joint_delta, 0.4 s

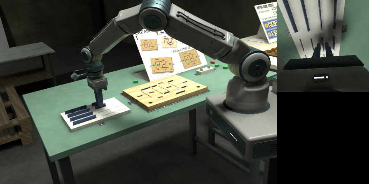R joints 0 52 -39 82 36 58 -68, 611 -237 38, 0 0 -100, 36 -93 0, 16. Torso joints 519. Base. Camera 554 857 517, -10 -92 -38, -98 15 -10

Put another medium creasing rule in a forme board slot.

R500500500500500500500489 B500500500
